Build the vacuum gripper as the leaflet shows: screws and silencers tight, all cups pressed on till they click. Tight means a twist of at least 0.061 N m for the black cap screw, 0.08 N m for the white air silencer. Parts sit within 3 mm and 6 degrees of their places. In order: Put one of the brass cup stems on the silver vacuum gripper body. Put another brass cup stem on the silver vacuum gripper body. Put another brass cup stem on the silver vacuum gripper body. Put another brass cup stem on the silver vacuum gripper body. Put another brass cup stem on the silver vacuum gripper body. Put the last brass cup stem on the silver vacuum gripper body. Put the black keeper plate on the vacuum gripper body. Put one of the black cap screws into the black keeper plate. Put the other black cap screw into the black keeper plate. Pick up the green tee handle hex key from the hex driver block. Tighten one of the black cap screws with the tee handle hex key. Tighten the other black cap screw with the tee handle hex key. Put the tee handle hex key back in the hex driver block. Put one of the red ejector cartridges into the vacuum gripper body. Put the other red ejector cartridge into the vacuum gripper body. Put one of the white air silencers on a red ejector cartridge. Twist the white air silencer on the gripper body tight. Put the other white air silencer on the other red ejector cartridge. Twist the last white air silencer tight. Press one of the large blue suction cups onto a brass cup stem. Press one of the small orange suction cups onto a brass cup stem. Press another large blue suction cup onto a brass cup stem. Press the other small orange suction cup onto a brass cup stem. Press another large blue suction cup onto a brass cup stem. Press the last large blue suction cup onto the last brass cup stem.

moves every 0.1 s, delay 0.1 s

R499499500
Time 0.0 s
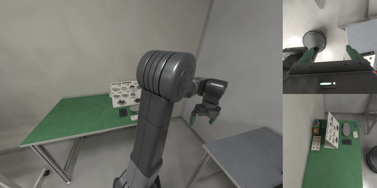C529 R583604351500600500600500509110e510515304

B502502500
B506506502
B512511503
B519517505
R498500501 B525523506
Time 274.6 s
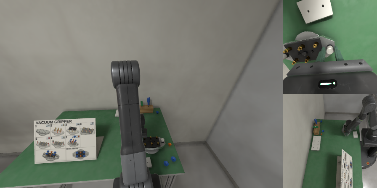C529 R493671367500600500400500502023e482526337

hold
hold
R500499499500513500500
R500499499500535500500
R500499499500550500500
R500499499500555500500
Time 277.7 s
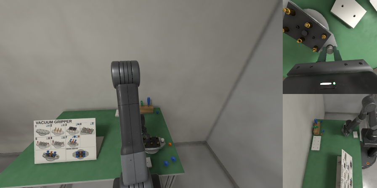C529 R493671367501600500424500435022e482526337

R499499499500521500500
hold
hold
R499499499500500500510
hold
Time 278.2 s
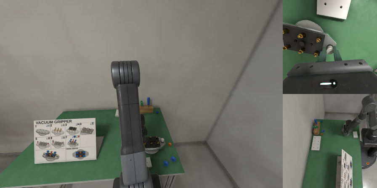C529 R493671367500600499408500460022e482526337

hold
hold
R500500499500495500500
R501500500500476500500
R500500500500456501500
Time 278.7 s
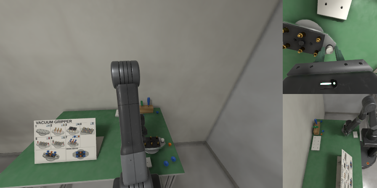C529 R493671367501600499411500453032e482526337

R500499499500447501500
R500499499500445500500
R500500499500444500500
R500500499500445500500
R501499499500445500500
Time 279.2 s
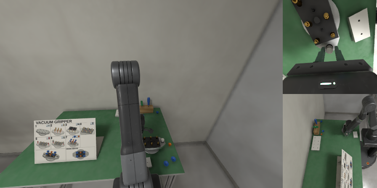C529 R493672367500600500491500400032e482526337

R500499499500445500500
R500500500500445501500
R500500500500444500500
R500500499500444500500
R500499499500445500500
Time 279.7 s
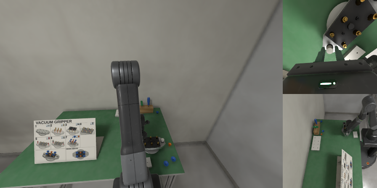C529 R493671367500600500582500442032e482526337

R501499499500445500500
R500500499500445500500
R500500499500445500500
R500500500500448500500
R500499500500467500500
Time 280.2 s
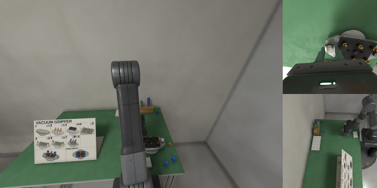C529 R493671367500600500592500540032e482526337

R500499499
hold
R500500499500500500468
hold
hold
hold
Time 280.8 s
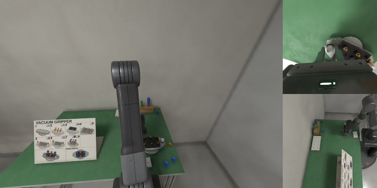C529 R492671367500600500582500557032e482526337

hold
hold
R500500499500504500500
R500500499500523500500
R500500499500544500500
R500500499500554500500
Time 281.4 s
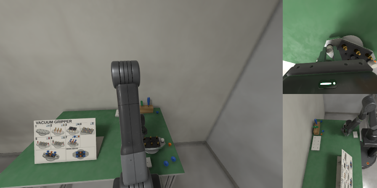C529 R493671367500600500589500545022e482526337

R500500499500555500500
R500500499500555500500
R500499499500555500500
R500499499500555500500
R500499499500556500500
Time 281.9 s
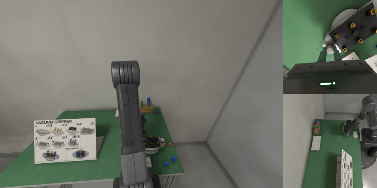C529 R493671367500600500585500447022e482526337

R500499499500556500500
R500500499500556500500
R500500499500556500500
R501500499500557500500
R501500498500557500500
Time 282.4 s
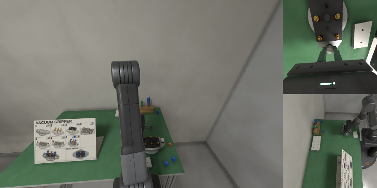C529 R492671367500600500498500400023e482526337

R500499498500556500500
R500499499500556500500
R500500499500553500500
R500500499500533500500
R500500499500512500500
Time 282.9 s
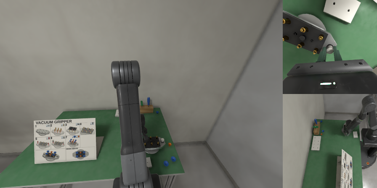C529 R493671367500600500414500450023e482526337

R500500499500503500500
hold
hold
R500500499500501500512
hold
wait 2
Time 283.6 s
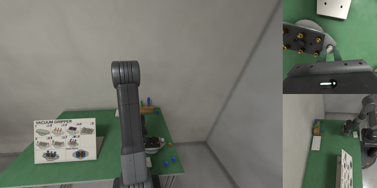C529 R493671367500600500409500459022e482526337

hold
hold
R500498499
R500492499
R500486499
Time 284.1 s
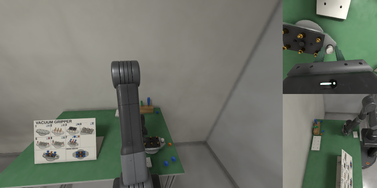C529 R493671367500600500408500460034e482526337

R502478498499500500500
R507474495498502499516
R519478487496503499500
R531487479495504499500
R540498474494506499500
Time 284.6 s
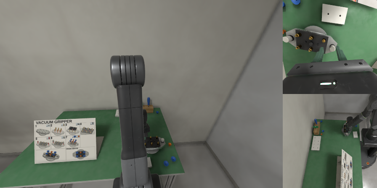C529 R498660363501600496407499463050e486520326

R544506471494506498500
R546511470493506497500
R545513470493506497500
R544516470493506497500
R542519470494505497500
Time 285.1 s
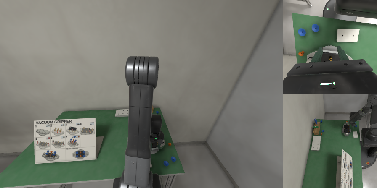C529 R522664348502599484404498474050e498521328

R538521472494505497500
R531522476495505497500
R520520483496503498500
R509515490
R502508496
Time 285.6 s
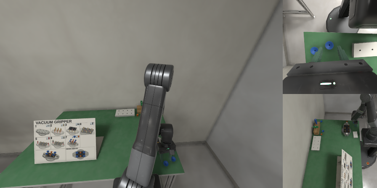C529 R538675336504597475402499482050e513529339

R500503499500500499500
hold
hold
R499499499
hold
R499501499
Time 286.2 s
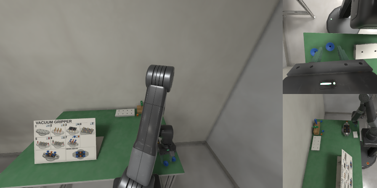C529 R538677336505597475402500482050e515531342

R499504498
R500509497
R500513496
R500514496
R500510497
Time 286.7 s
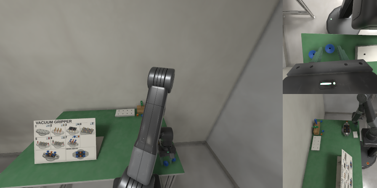C529 R538681334505597474402500482050e517534346

R499506498
R499502499
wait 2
R499499499500500500460
R499499499500500500460
R500500499500500500460
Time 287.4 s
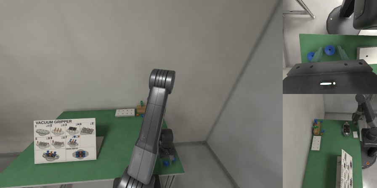C529 R538683334505597474402500482050e519537349

R500500500
R499500500500500500460
R499499500501500500490
R500496499500500500490
R500491499500500500490
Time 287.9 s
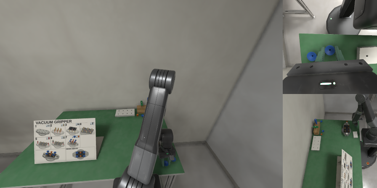C529 R538683334504597475402500482033e519536348

R495485502
R489478507500497500500
R480475514500495500500
R471476521500493500500
R466478526500493500500
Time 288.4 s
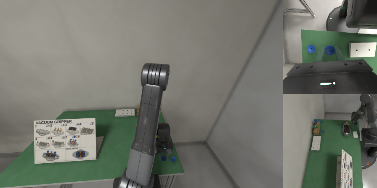C529 R532673339506597475403500477033e510529341

R464480527500493500500
R464481527500493501500
R464482527500492501500
R466485527500493501500
R468489525500494501500
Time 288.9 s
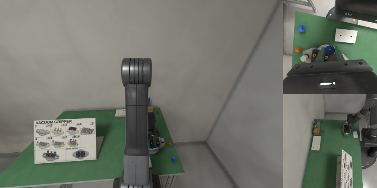C529 R513663353510597476407500463033e493523332

R475495519500495500500
R484501512
R493504506
R498502502500500501500
hold
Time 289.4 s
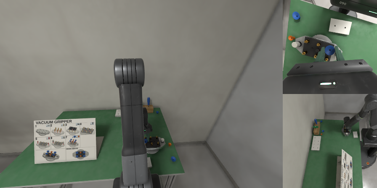C529 R504662361511597477409500458033e486523333

hold
R500500499
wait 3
R500500499
hold
hold
R500500500
R500502500
R500504499
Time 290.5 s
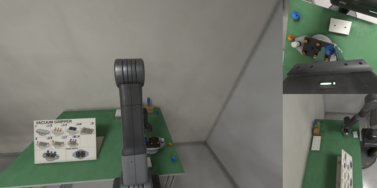C529 R504662361511597477410500457033e486523333

R500505499
R500505499
R500505499
R500505499
R500506499
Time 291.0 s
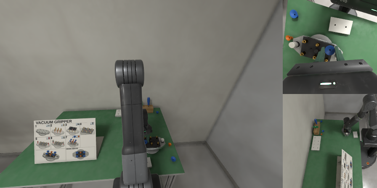C529 R504665361511597477410500457033e486525336

R501506499
R501508499
R501509498
R500509498
hold
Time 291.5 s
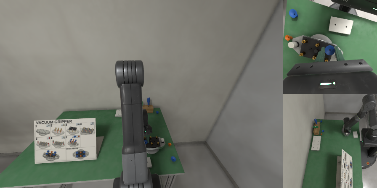C529 R504666361511597477410500457033e486525338

R500507498
R500504499
R500502499
R500499499
R500498499
hold
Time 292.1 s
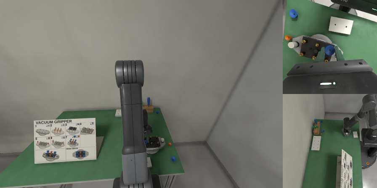C529 R504665361511597477410500457033e486525337

hold
R500499499
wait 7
R500500499500500500510
hold
hold
hold
R500498499
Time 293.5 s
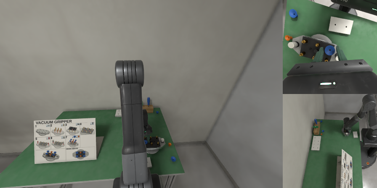C529 R504666361511597477410500457043e486525337

R500492499
R501485500
R507481501501497501500
R516482502502495502500
R530489504503492503500
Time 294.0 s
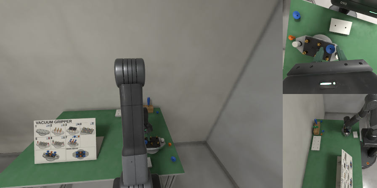C529 R505660361511597477410499456043e487522332

R542496506504489504500
R549502507505488505500
R551505508505487505500
R551508508505487504500
R550511507505487503500
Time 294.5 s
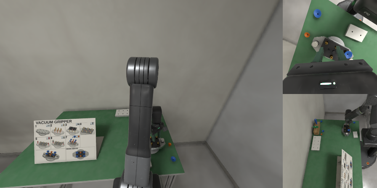C529 R527658365506599486421496439043e499522330

R548516507506487503500
R543522507506487503500
R534529505505488502500
R523532504504490502500
R511526502503493501500
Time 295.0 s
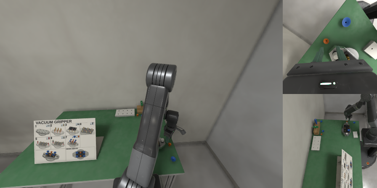C529 R550669369501600497438498422043e517530339

R503516500502496500500
R499507499
hold
hold
hold
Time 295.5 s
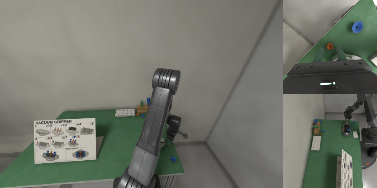C529 R554677370500600500443500418043e522535345

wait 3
R499498499
hold
hold
R499500500
R499503499
R499506499
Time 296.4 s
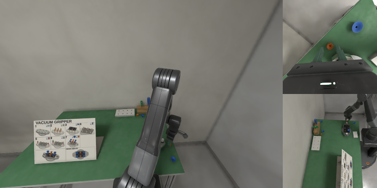C529 R554677370500600500443500418043e522535344

R499511499
R499514499
R499512499
R499508499
R499504499
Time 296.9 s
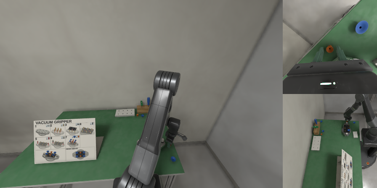C529 R553683370500600500443500418043e524539349

hold
hold
R499499499500500500460
R499499499500500500460
R499499499500500500460
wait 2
R500499499501500500476
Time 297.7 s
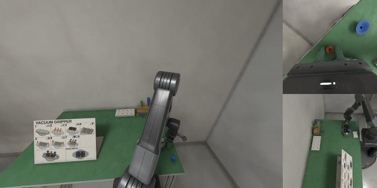C529 R553684369500600499443499418024e524539350

R500498500
R499493499
R499485499
R498472499
R495460499
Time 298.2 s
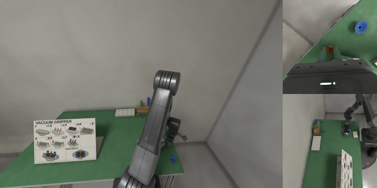C529 R553679369500600500443500418024e522535344

R488453497
R480453495
R468462493499500500500
R458475492
R451491491
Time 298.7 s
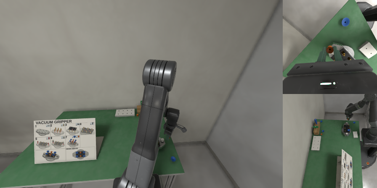C529 R545658368500600500443500418024e510523329

R448502491
R451509491
R457511492
R471512494
R484511497
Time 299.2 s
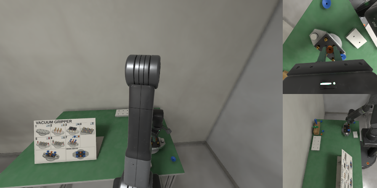C529 R520659363500600500443500418024e497519324

R494507499
hold
hold
hold
hold
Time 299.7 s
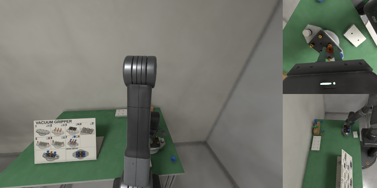C529 R516662363500600500443500418024e496520327

hold
hold
R500500500
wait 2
R500500499
hold
R500502499
R500504499
R500505499
R499505499
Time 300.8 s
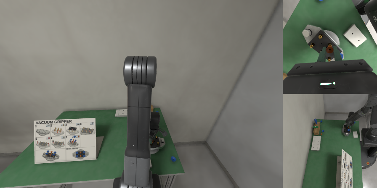C529 R516663363500600500443500418024e496521328

R499505499
R500505500
R500506500
R500506499
R500507499
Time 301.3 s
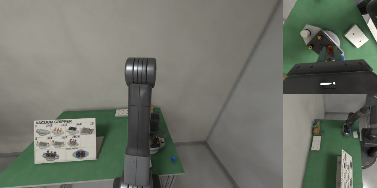C529 R516666363500600500443499418024e496522331

R500509499
R500509499500500500500
hold
R500506499
R500504499
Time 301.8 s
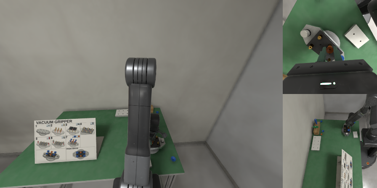C529 R516666363500600501443501418024e496522332

R500502499
R500499499
R500498499
hold
hold
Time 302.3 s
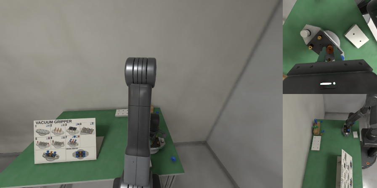C529 R516666363500600500443500418024e496522331

R500499499
hold
hold
hold
R500500499500500500500
hold
hold
hold
R500500499500500500510
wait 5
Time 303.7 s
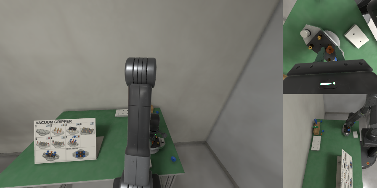C529 R516666363500600501443500418034e496522331

R500498500
R500492500
R501486499
R505483496
R511485492500500500517
R522495486
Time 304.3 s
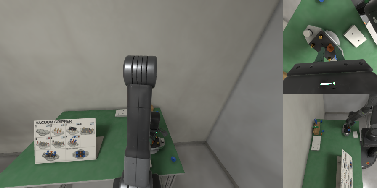C529 R517661362500600501443500418034e496520325

R533506481
R540514478
R542517477
R542520476
R541521477
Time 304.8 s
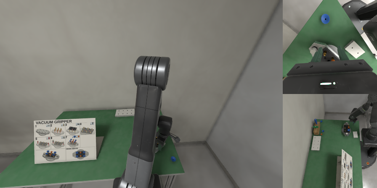C529 R534664353499600501443500418051e507521326

R537521479
R531521482
R520518488
R510513493
R504506497
